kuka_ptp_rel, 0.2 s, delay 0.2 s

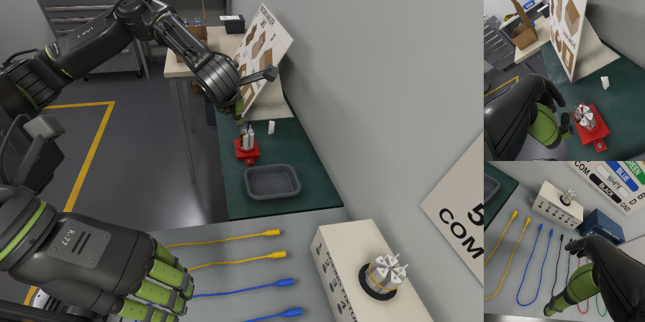R joints 99 50 -68 118 -105 98 -116, 456 -184 183, 0 0 -100, 100 0 0, 96, tips 15 -12 123, 21 106 124, 4 106 125, -13 107 122, -28 104 102. L joints 118 26 -119 83 87 -109 152, 542 267 116, 18 11 -98, 22 -97 -7, 3, tips 17 -33 107, 18 -59 108, 6 -43 70, -10 -41 62, -21 -40 56. Torso joints 263. Base. Camera 594 -291 512, -6 71 -70, 100 8 0

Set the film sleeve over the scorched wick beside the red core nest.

R: PTP_REL {A1 0.08, A2 -0.06, A3 0.02, A4 -0.10, A5 0.06, A6 0.06, A7 -0.04}
L: PTP_REL {A1 1.36, A2 0.60, A3 -0.38, A4 0.00, A5 0.32, A6 -0.30, A7 -1.22}
L: GRIP(1.3)
